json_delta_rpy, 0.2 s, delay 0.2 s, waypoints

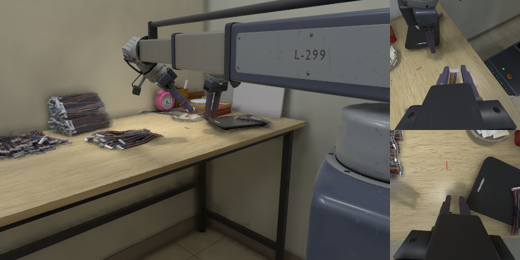R 761 -287 800, 25 -2 -97, -9 -100 0, 20. L 731 -150 853, -27 -61 -75, -91 41 0, 29. Camera -26 539 1040, 70 -67 -25, -69 -72 0

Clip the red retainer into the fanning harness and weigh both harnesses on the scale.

{"right": {"position": {"x": 50.8, "y": 12.3, "z": -1.5}, "rotation": {"roll": 0.0, "pitch": 1.2, "yaw": 3.0}}, "left": {"position": {"x": -2.0, "y": 23.2, "z": -1.3}, "rotation": {"roll": 0.7, "pitch": -0.1, "yaw": -7.5}, "grip": 0.01}}
